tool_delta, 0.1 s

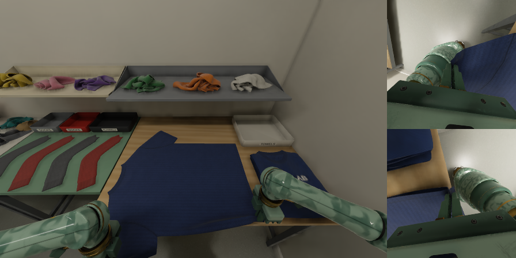R 255 581 164, 0 99 -15, 0 -15 -99, 4. L -251 567 39, 0 97 -25, 0 25 97, 4. Base. Head 0 40. Camera 640, 0 64 77, 100 0 0

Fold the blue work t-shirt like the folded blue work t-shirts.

R500516503498500500496 L500486503503500500496
